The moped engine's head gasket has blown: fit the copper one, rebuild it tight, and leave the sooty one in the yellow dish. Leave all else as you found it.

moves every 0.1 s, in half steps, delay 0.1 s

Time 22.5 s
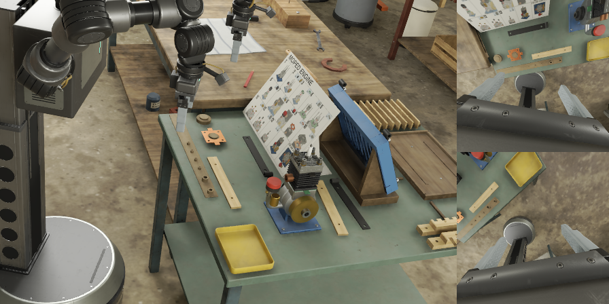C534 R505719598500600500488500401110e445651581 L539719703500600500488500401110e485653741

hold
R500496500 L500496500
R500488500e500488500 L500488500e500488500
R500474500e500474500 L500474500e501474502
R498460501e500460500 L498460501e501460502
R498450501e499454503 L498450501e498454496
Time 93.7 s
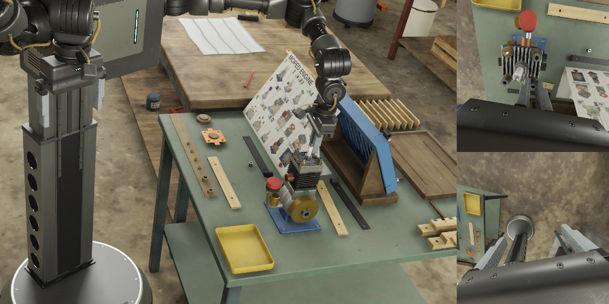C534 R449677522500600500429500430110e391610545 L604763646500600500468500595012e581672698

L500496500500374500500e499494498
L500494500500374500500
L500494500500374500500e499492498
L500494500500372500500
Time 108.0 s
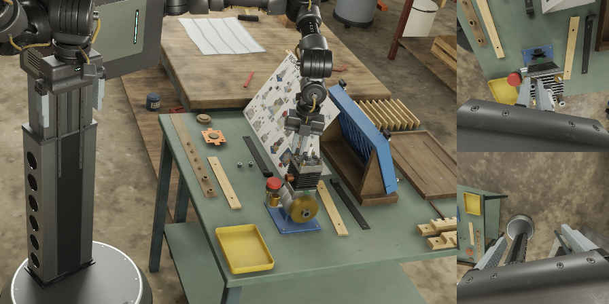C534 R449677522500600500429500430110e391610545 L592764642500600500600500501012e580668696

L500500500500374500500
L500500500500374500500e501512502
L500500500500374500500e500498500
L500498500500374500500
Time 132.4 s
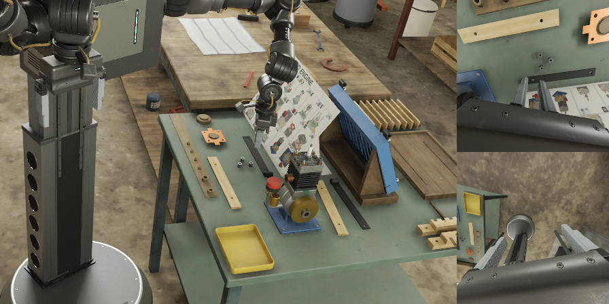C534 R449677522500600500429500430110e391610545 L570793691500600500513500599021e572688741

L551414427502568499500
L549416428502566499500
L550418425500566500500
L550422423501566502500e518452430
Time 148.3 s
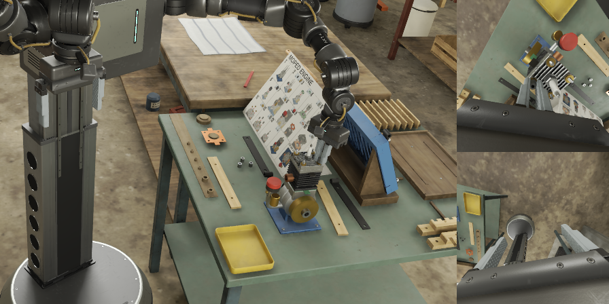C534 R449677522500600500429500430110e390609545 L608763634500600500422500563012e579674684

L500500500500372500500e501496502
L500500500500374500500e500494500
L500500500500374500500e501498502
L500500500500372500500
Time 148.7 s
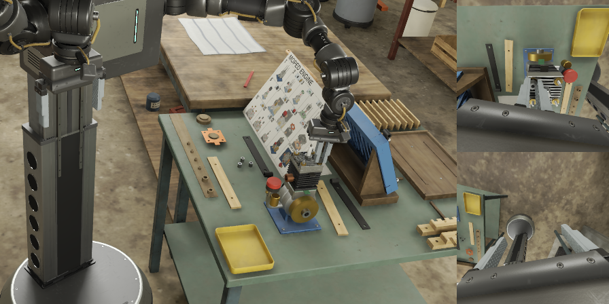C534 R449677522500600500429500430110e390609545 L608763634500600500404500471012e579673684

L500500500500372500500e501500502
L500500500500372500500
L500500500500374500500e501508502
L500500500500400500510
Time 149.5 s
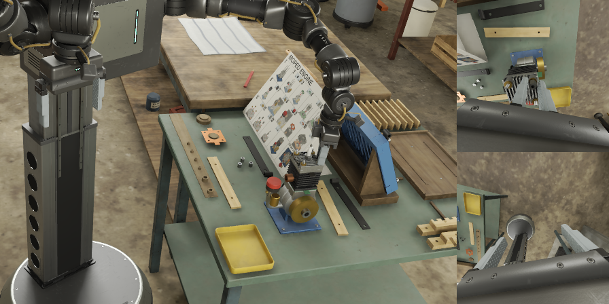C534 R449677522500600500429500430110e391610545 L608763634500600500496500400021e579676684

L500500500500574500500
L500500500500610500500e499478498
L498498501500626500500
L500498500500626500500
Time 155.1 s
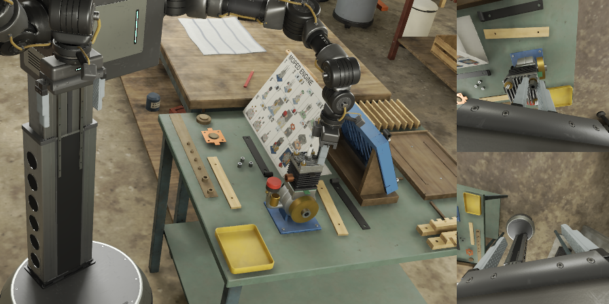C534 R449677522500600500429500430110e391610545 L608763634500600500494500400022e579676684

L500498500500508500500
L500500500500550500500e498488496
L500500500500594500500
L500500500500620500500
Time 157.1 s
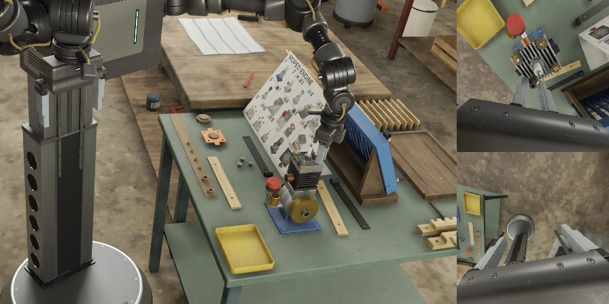C534 R449677522500600500429500430110e391610545 L608763634500600500556500583021e578668682

L500500500500626500500e500502500
L500500500500626500500e502506508
L499502503500626500500
L501498502500628500500e500498500
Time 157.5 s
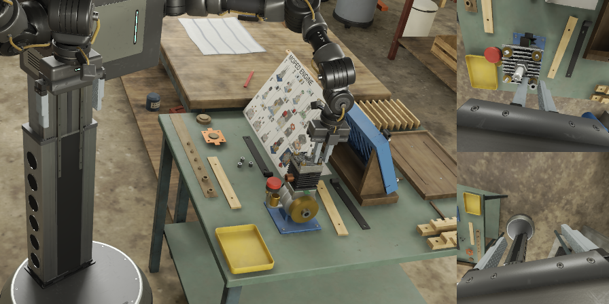C534 R449677522500600500429500430110e391610545 L608763634500600500599500511021e578669682

L500498500500618500479
L500500500498578501500
L499500498500532500500
L499500498500506500500
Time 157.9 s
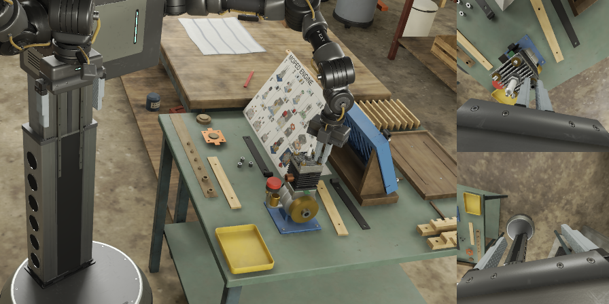C534 R449677522500600500429500430110e391610545 L608763634500600500585500447012e578668682

L499500498500492500500
L499500498500452500500
L500500500500406500500
L500498500500380500500
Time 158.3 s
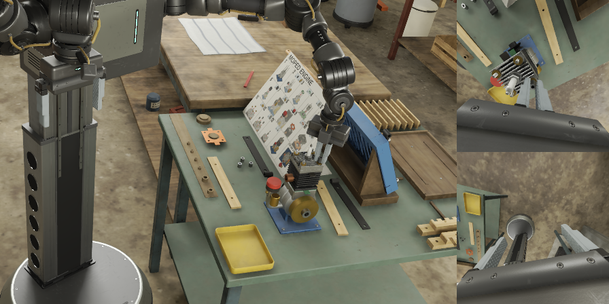C534 R449677522500600500429500430110e391610545 L608763634500600500593500464012e578668682

L500498500500374500500
L499498498500374500500
L500498500500374500500e502512504
L500498500500374500500
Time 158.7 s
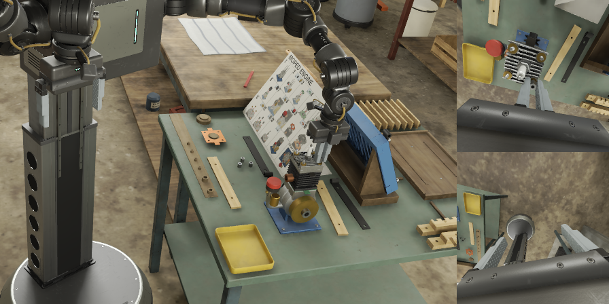C534 R449677522500600500429500430110e391610545 L608763634500600501588500548012e579673683

L502498499500374500500e501498502
L502498499500374500500e501494502
L502498499500374500500e501492502
L502498499500374500500e501496502
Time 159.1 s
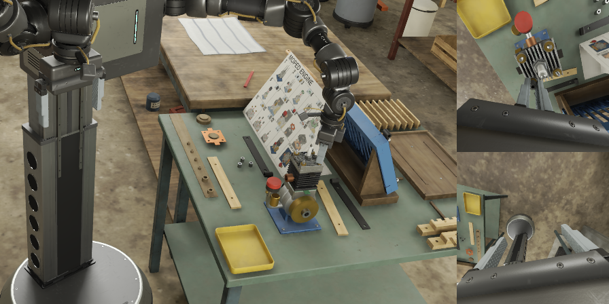C534 R448677522500600500429500430110e391610545 L608763634500600500520500598012e579673684

L502496499500372500500
L503496501500374500500e502498504
Re501500502 L501496502500374500500e501494502
L501496502502374499500e499492498
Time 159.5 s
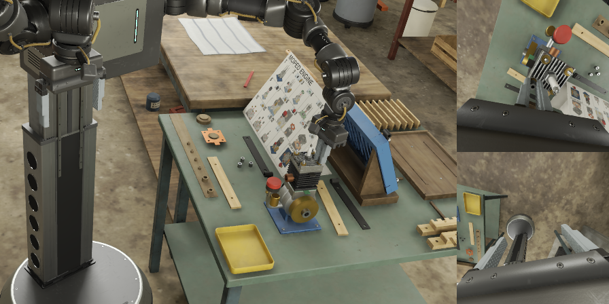C534 R449677522500600500429500430110e390609545 L608763634499600500437500578012e579674684

L501496502502374499500e499494498
L501496502500372500500
L501496502500374500500e501496502
L501496502500372500500
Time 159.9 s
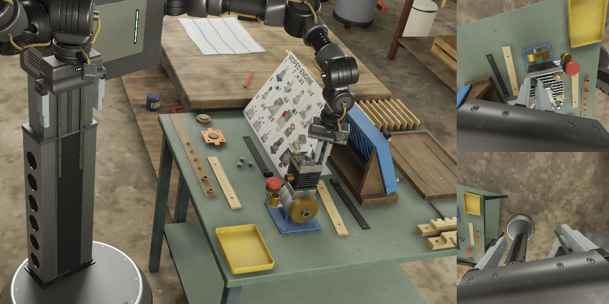C534 R449677522500600500429500430110e391609545 L608763634500600499400500503012e579673684

L499494503502372499500e499494498
L499494503500374500500
L499494503500374500500e498494501
Re501502502 L498494501500374500500
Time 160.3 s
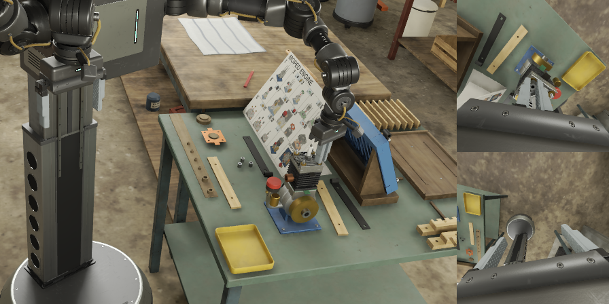C534 R449678521500600500429500430110e390609545 L608763634500600499434500425012e579674685

L498494501500382500500
L498498501501420502500
hold
hold
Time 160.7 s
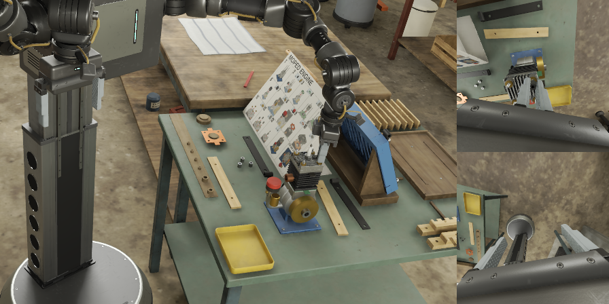C534 R448677522500600500429500430110e391610545 L608762634500600500495500400012e579674685

hold
hold
hold
hold
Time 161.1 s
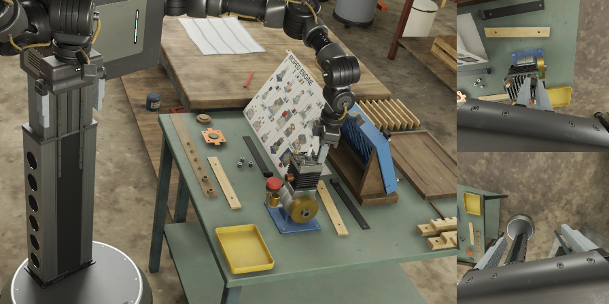C534 R449677522500600500429500430110e391610545 L608762634500600500495500400012e579675684

L498498501500500500500
hold
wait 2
L498488501500502500500
L498474501500508500500e499476503
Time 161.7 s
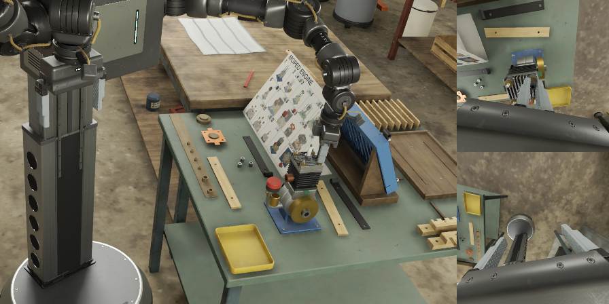C534 R449677522500600500429500430110e391610545 L608762634500600500495500400012e579675685

L498446501500522500500e496452502
L496426502500538500500e494436505
L488418511500552500500e492426520
L477430525500562500500e494434532
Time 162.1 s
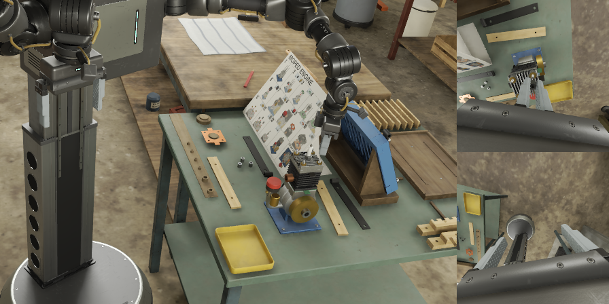C534 R449677522500600500429500430110e391610545 L608753634500600500481500402012e579667685

L460460549500566500500e499456564
L446492570501566502500
L436518582501566502500
L434534583500566500500
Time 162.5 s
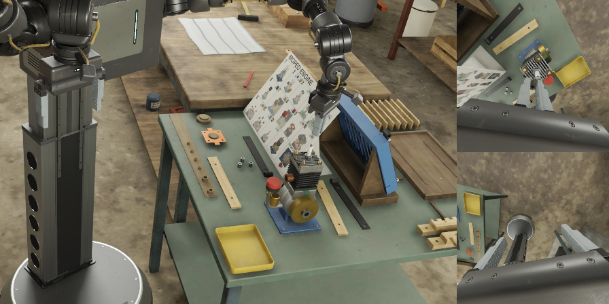C534 R448678521500600500429500430110e391610545 L599744645500600500436500423012e579657702

L434550578500566500500
L440564571501566502500
L443576565501564502500
L448584560500564500500
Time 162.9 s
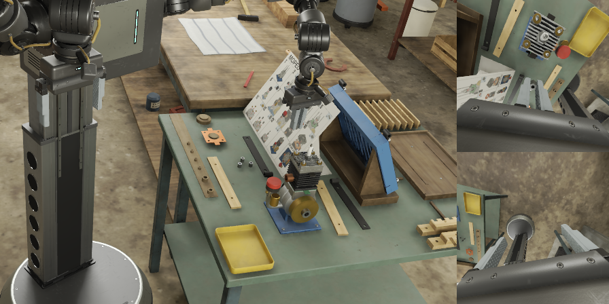C534 R449677522500600500429500430110e391610545 L588753659500600500411500455012e579662714

L450586561500566500500
L449586562500566500500e494560546
L449586562500566500500e492562547
Re502500499 L449586562500566500500e490558546
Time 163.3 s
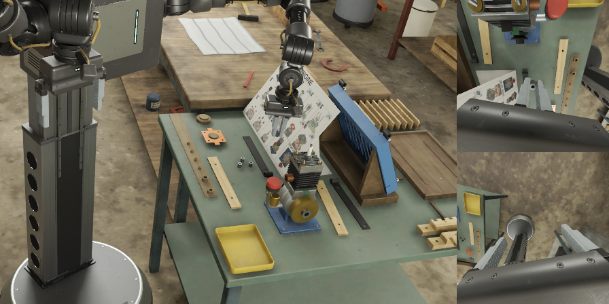C534 R449677522500600500429500430110e391610545 L577770671500600500400500499012e578672724

L449586562500568500500e485558546
L449584559500566500500e485554546
L449586559500566500500
L449588562500566500500
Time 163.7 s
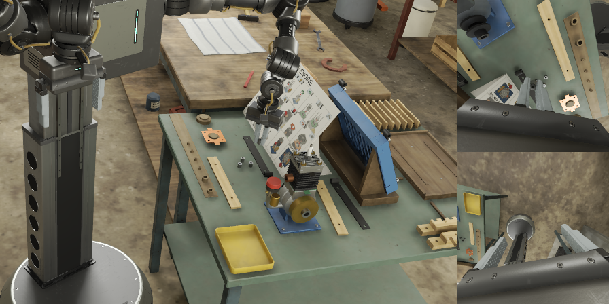C534 R449677522500600500429500430110e391609545 L567788683500600500410500543012e576684733

L450584561498566501500e479548538
L450584561498566501500
L454584555498564501500
L461580547500558500500e485546514
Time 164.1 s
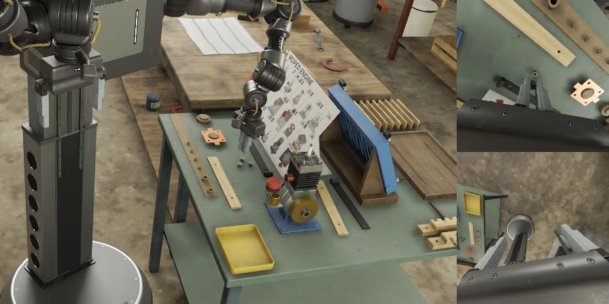C534 R449677522500600500429500430110e391610545 L557805695500600500438500579012e572694739

L474568529499544498500
L484554517499530498500
L496534505500516500500
L498518501
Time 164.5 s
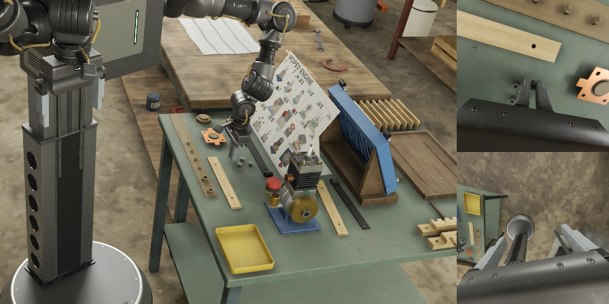C534 R449677522500600500429500430110e391610545 L551820702500600500468500595012e570703739

L500506500500500500500
hold
hold
hold
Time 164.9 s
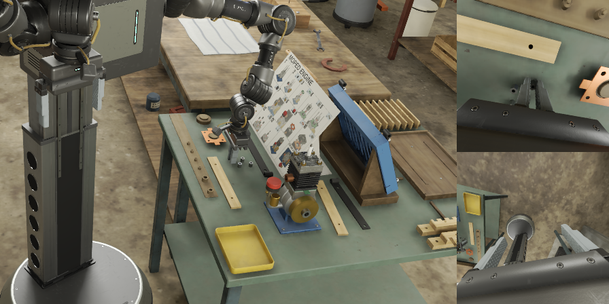C534 R449677522500600500429500430110e391610545 L551822703500600500468500595012e570703739

L500500500500500500514
hold
hold
hold
hold
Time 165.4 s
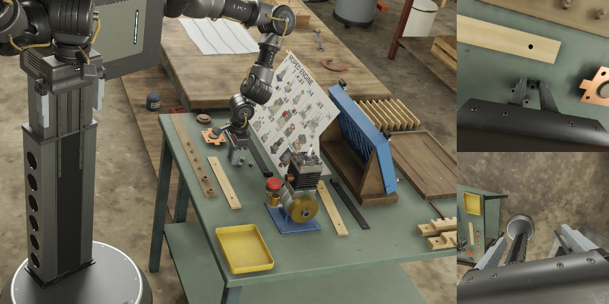C534 R449677522500600500429500430110e391610545 L551822703500600500469500595026e570703739

L500500500
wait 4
L500500500
hold
hold
L502486499
L504468495
L511442486
L519424475
